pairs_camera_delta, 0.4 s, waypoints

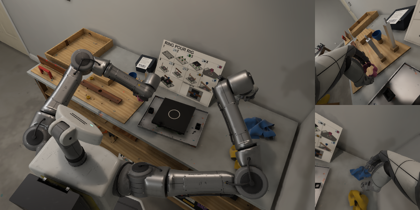R 374 -18 1053, 1 64 77, 74 -52 42, 46, tips 14 20 134, 25 82 135, 6 82 135, -11 43 71. L -98 -51 1390, 1 64 77, 76 50 -42, 42, tips 14 -21 134, 26 -79 135, 7 -80 135, -11 -47 60. Base. Camera 2002, 0 -64 -77

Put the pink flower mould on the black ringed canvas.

R: position x=+0 y=+0 z=+1 grip=+1 thumb thumb_x=+0 thumb_y=+0 thumb_z=+0 index index_x=+0 index_y=-1 index_z=+1 middle middle_x=+0 middle_y=+0 middle_z=+0 ring ring_x=+0 ring_y=+0 ring_z=+0 | L: position x=+58 y=+40 z=-43 rotation rx=-0.4 ry=+16.0 rz=+19.5 grip=-15 thumb thumb_x=+2 thumb_y=-32 thumb_z=-9 index index_x=-2 index_y=+16 index_z=-4 middle middle_x=-1 middle_y=+15 middle_z=-5 ring ring_x=+0 ring_y=+1 ring_z=+0
